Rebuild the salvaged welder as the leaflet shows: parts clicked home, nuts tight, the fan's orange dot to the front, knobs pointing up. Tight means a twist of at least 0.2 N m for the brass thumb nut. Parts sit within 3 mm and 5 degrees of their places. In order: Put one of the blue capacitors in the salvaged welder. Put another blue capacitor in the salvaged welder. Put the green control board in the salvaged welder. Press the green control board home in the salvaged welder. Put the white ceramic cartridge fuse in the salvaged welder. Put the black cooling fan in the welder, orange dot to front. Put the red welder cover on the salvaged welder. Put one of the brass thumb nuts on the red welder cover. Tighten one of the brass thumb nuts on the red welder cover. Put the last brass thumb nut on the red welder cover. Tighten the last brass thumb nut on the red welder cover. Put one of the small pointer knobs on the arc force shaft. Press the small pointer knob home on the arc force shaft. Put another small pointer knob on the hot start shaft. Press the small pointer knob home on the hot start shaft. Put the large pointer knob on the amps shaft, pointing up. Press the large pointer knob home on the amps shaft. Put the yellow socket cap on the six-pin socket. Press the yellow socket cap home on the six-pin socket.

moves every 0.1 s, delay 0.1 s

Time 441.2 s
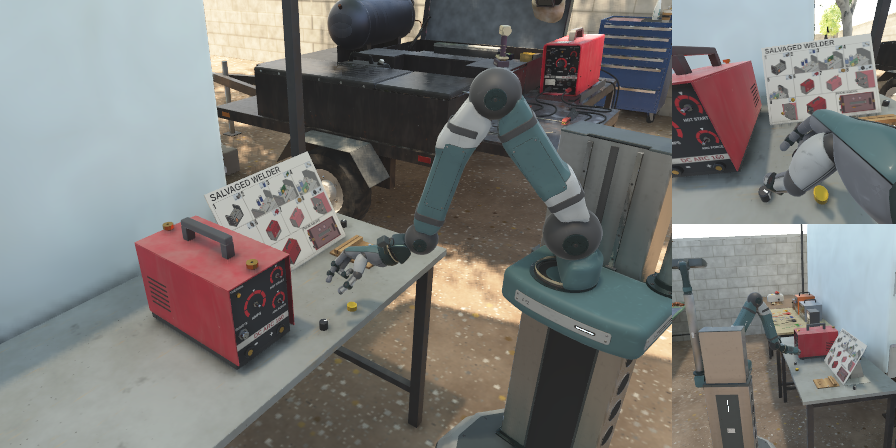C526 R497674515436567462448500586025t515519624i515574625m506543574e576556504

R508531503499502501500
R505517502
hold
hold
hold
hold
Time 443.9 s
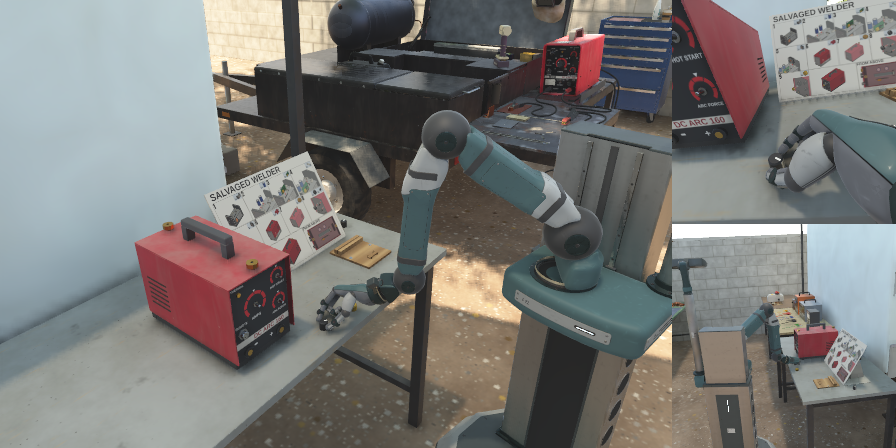C526 R490696509437565458444500583014t515526624i516567625m506543574e554577505

Rt500504500i500496500
Rt500504500i500496500
Ri500496500
Rt500502499i500497499
Rt501508497i501492497m500500498
Rt501514495i502487495m500500497
R500499500t501515496i502486496
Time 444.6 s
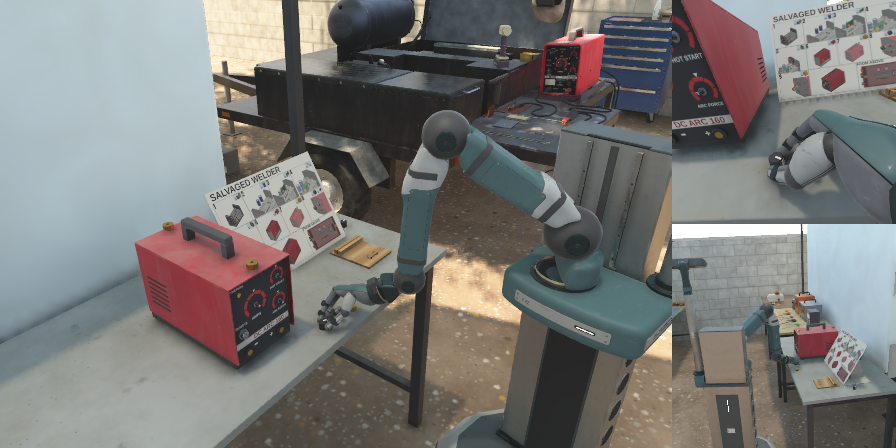C526 R490696509437565458444500583008t516530624i516562625m506544573e554577505

R500495500i502487496m500500497
R500489500m500500497
R500482500m500500497
R501478500500500500500m500500497
R500477500
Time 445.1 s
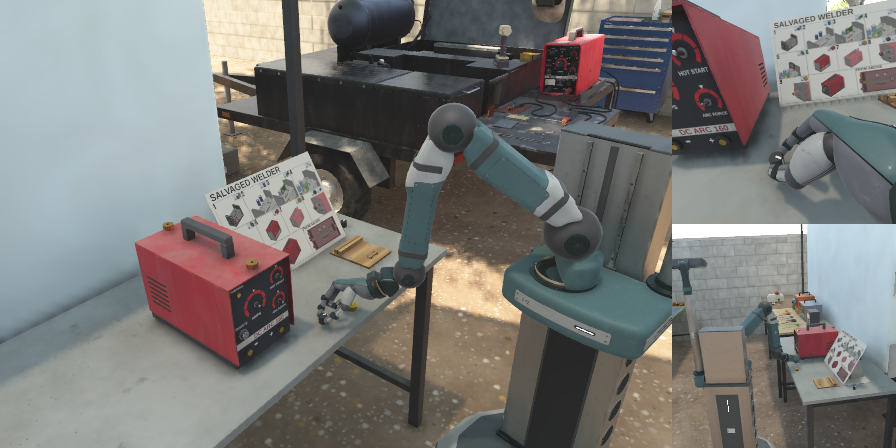C526 R490690509437565458444500583007t515531624i516562625m506544568e557573505

R500479500m500500497
R500487500
Rm500500497
hold
hold
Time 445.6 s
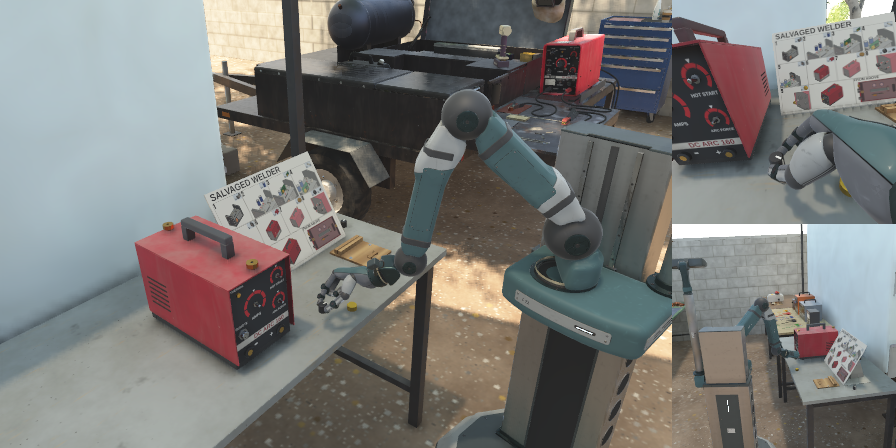C526 R490683509437565458444500583007t515531624i516562625m506544565e563566504

Rm500501498
hold
R504494499502499499500
R512484498505497498500
R520475497508495496500
R525469496510493495500
R526468495511492495500
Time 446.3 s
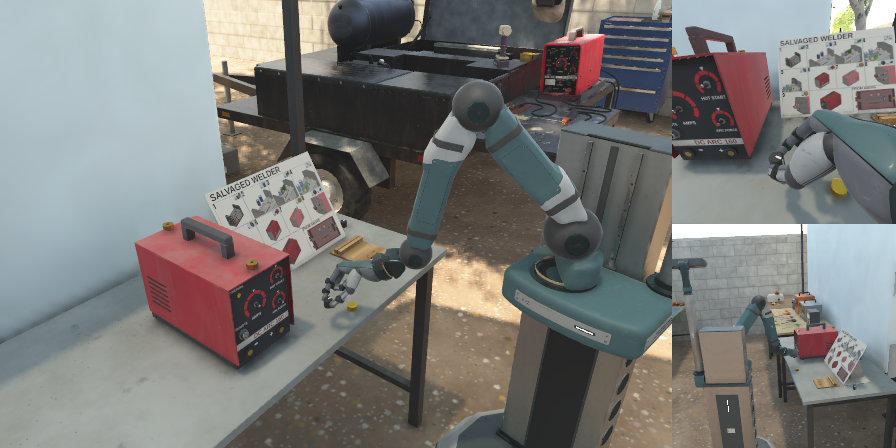C526 R494678508440570460441496581007t515531624i516562625m506545562e570560502

R525470495510493495500
R521474496508494495500
R516479497507495496500
R511486497505496498500
R505494498
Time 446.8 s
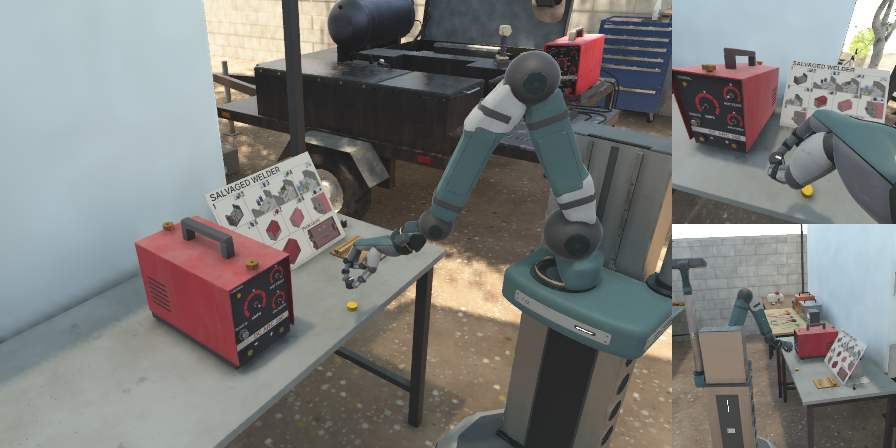C526 R507663507451580466431488572007t515531624i516562625m506545562e593548498

hold
hold
hold
hold
B499500505
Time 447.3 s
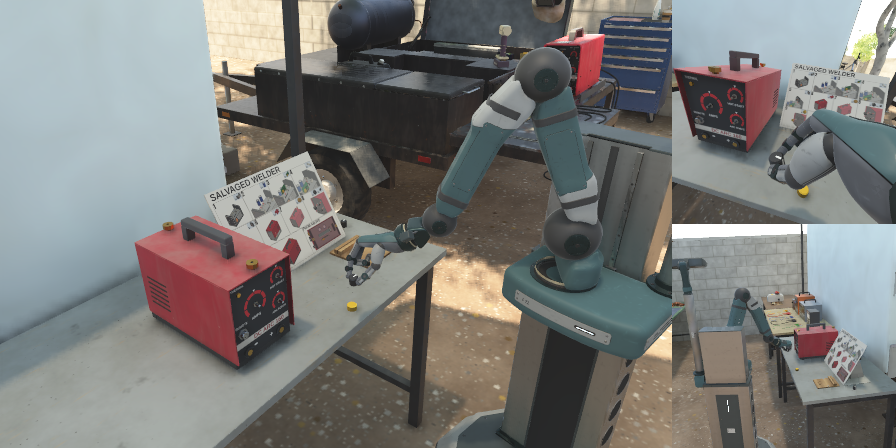C526 R508662506452581467430487570007t515531624i516562625m506545562e595547498

B496500518
B492500536
B488499552
R500500499 B485499562
R500500499 B485499563
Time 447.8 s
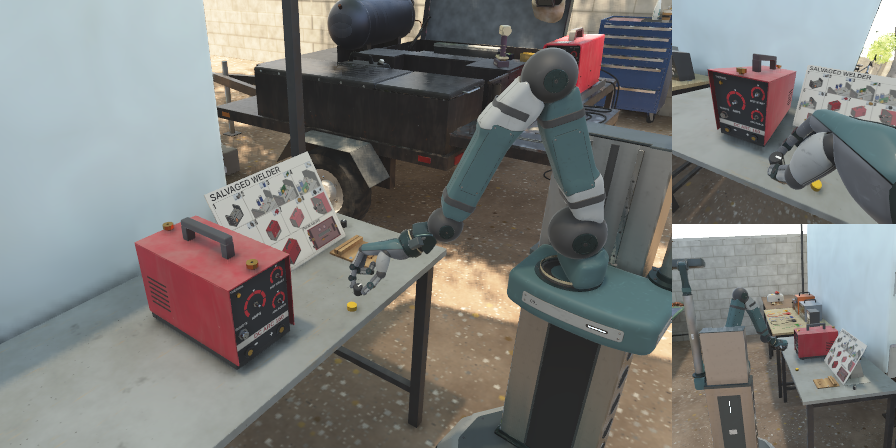C526 R510662496455581463424487564007t515531624i516562625m506545562e598547496

B487499556
B490500543
R500500500 B494500526
R500500501
hold
